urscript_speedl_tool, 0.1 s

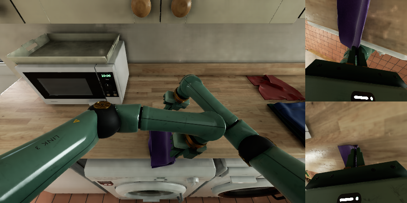R 73 500 427, -36 92 18, 93 36 4, 5. L 85 498 197, -37 93 -2, 93 37 0, 7. Base. Head 0 46. Camera 1463, 0 72 70, 100 0 0

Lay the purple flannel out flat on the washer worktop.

speedl(in_tool([0.000, 0.075, 0.034, 0.14, 0.06, 0.00]), a=5) # right
rq_move(255) # right
speedl(in_tool([0.000, 0.079, 0.035, 0.12, -0.01, -0.01]), a=5) # left
rq_move(241) # left
set_base([0.000, 0.000, 0.00])
set_head([0.00, 0.00])
